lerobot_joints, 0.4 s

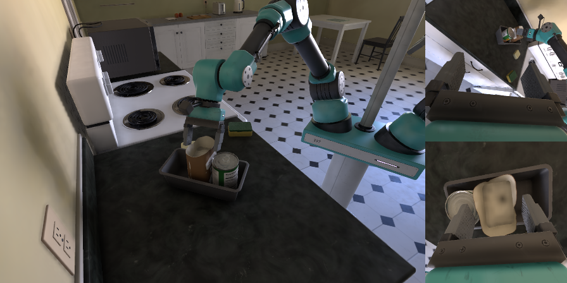R joints 2 36 77 -12 40 162, 776 -361 152, 47 15 -87, 31 -95 0, 78. L joints -26 -7 123 137 -13 64, 428 65 356, 79 -40 -46, -10 -83 55, 94. Camera 1156 -27 526, -64 -50 -59, -60 80 -3
{"right_j1.pos": 2.1, "right_j2.pos": 35.7, "right_j3.pos": 76.6, "right_j4.pos": -12.5, "right_j5.pos": 39.7, "right_j6.pos": 162.4, "right_grip.pos": 83, "left_j1.pos": -25.8, "left_j2.pos": -7.1, "left_j3.pos": 123.0, "left_j4.pos": 137.3, "left_j5.pos": -12.6, "left_j6.pos": 64.5, "left_grip.pos": 100}

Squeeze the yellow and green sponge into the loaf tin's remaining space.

{"right_j1.pos": 2.4, "right_j2.pos": 29.6, "right_j3.pos": 83.5, "right_j4.pos": -13.7, "right_j5.pos": 46.8, "right_j6.pos": 144.3, "right_grip.pos": 83, "left_j1.pos": -25.8, "left_j2.pos": -7.1, "left_j3.pos": 123.0, "left_j4.pos": 137.3, "left_j5.pos": -12.6, "left_j6.pos": 64.4, "left_grip.pos": 100}
